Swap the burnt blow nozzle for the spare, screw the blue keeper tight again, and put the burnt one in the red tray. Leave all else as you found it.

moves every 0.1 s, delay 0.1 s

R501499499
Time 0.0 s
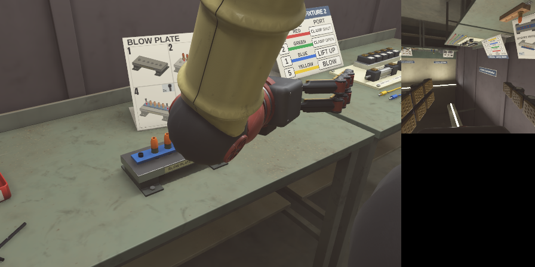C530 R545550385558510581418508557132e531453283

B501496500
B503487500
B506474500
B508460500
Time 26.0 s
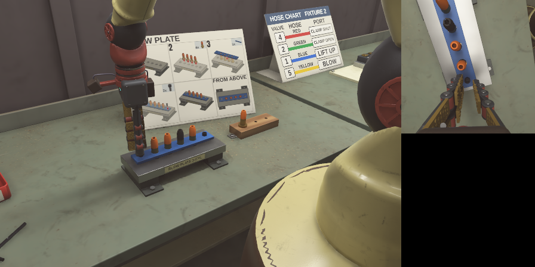C530 R465610429500600500514500401019e513463377

R501499499500558501500
R502500500500544501500
R504501502500529501500
R504505501500518500500
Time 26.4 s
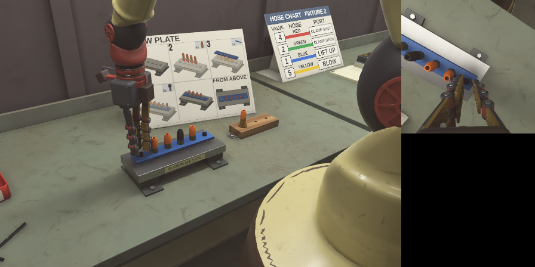C530 R465610429500600500452500412020e514463377

R502507501500512500500
R501506499500506500500
hold
hold
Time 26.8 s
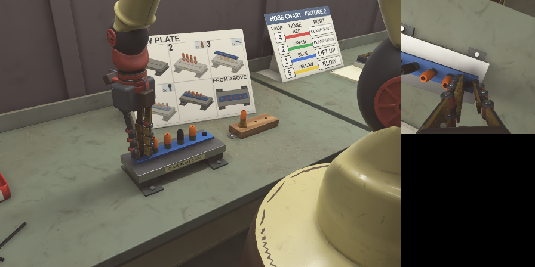C530 R465613429500600500443500418019e513464378

R501497500500500500500
R501498500
hold
hold
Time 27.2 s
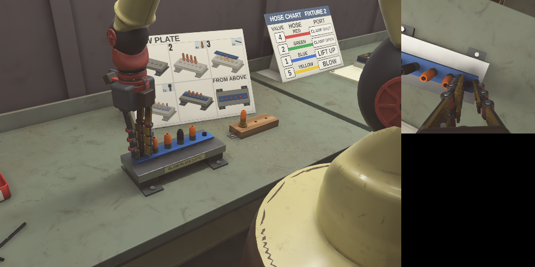C530 R465613430500600500443500418020e513464379

hold
R501498499500500500480
hold
hold
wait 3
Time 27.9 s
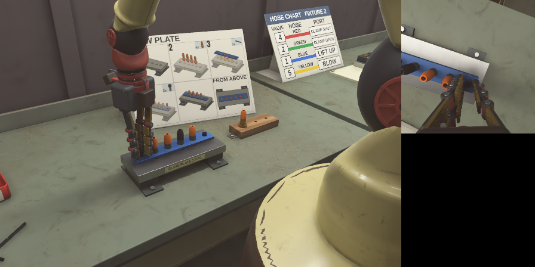C530 R465613429500600500443500418014e513464378

hold
hold
hold
hold
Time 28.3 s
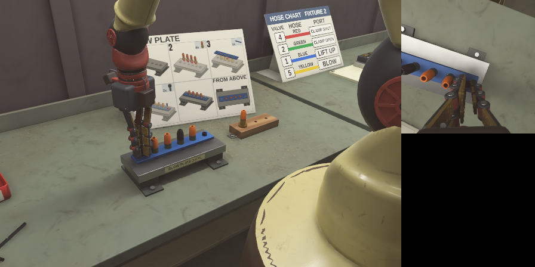C530 R466613429500600500443500418009e513464378

R501499499500488500500
R501499499500465500500
R501499499500448500500
R501499499500442500500
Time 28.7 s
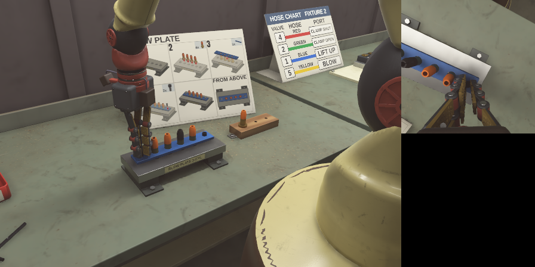C530 R466613429500600500470500405008e513464378

R501499499500441500500
R501499500500440500500
R501499500500440500500
R501499500500441500500
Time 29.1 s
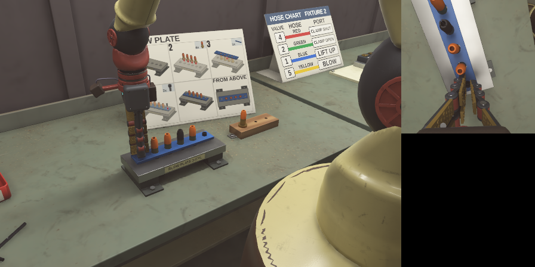C530 R466613429500600500551500414008e513464378

R501499500500441499500
R501499500500441499500
R500499500500440499500
R500499500500440500500
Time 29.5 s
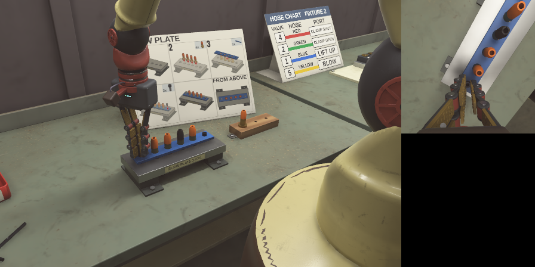C530 R466613430500600500598500480008e513464379

R500499499500441500500
R500499499500441500500
R500499499500441500500
R500499499500440499500
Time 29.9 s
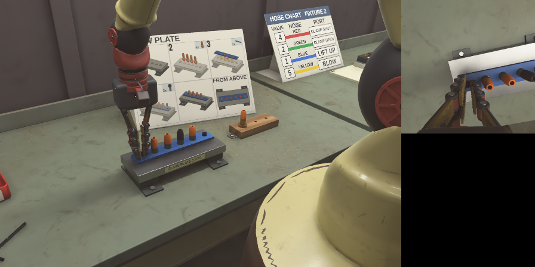C530 R466613430500600500581500559008e513464379

R500499499501440499500
R500499499500441500500
R500499499500441500500
R500499499500441500500
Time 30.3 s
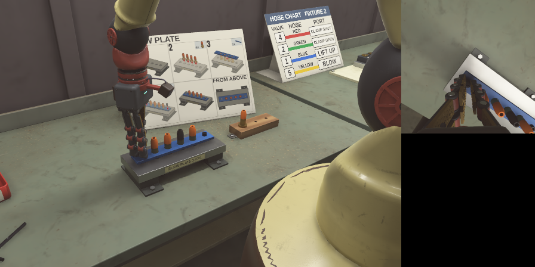C530 R466612430500600499510501599008e512464379

R500499499501440500500
R501499499500441500500
R501499499500441500500
R501499499500441500500
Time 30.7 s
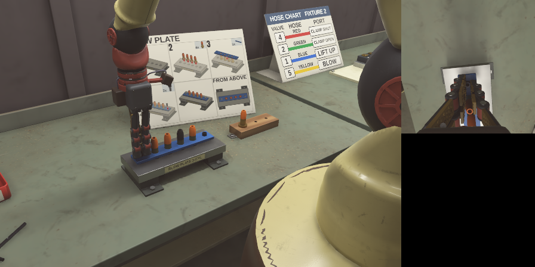C530 R465612430500600499433500574008e512463379

R501499498501440500500
R501499498501440500500
R501499499500440500500
R501499499500441500500
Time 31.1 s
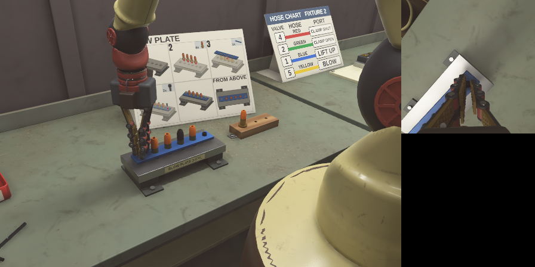C530 R465612430500600500400500499008e512463379

R501499499500453500500
R501499499500475500500
hold
hold
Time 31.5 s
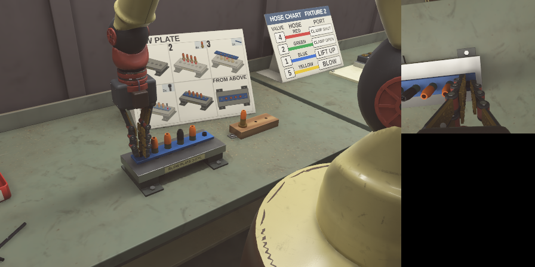C530 R465612430500600500414500449008e512463379

hold
R501499499500500500514
R501499499500500500511
hold
hold
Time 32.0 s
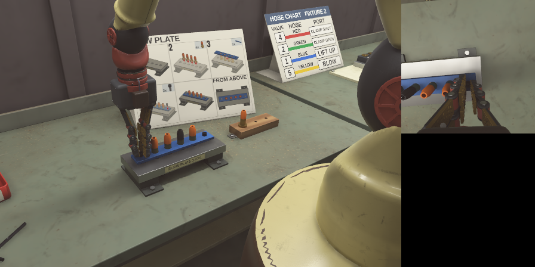C530 R465612430500600500414500449013e512463379

hold
hold
R501496500501508500500
R501491500501522500500
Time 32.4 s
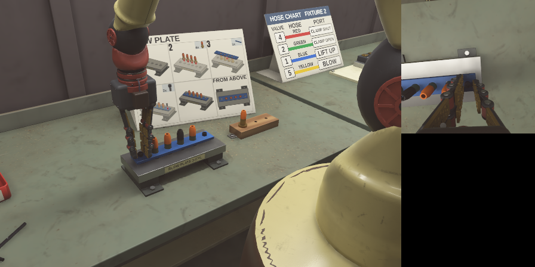C530 R466612429500600500412500452019e512463379

R500489499500533500500
R498491498500537500500
R497496498500543500500
R498498499500551501500
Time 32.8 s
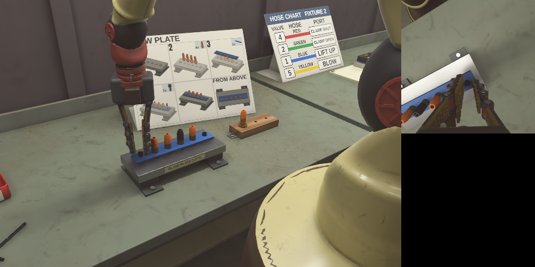C530 R465610429500600500400500501019e512462378

R500499499500558501500
R502498499500560501500
R502498500500560500500
R501498500500560500500
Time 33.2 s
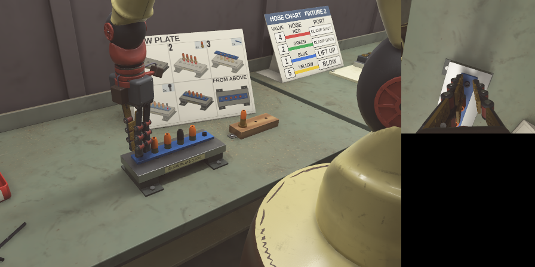C530 R465609429500600500433500574019e513461378

R501499500500561500500
R501499500500561501500
R501498499500561501500
R501498499500560501500
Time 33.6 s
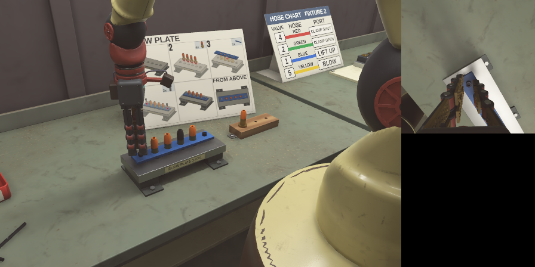C530 R465610429500600500512500599019e513461378

R501498499500560500500
R502499499499560500500
R501499499500561501500
R501498500500561501500
